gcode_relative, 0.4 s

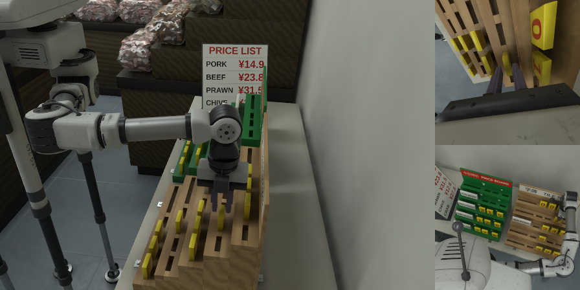R 720 -308 231, 1 -1 -100, 100 0 1, 22. Base. Camera 761 -900 783, -8 84 -54, 99 11 3

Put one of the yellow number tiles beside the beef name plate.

G91 G1 X-0.2 Y0.3 Z-23.2
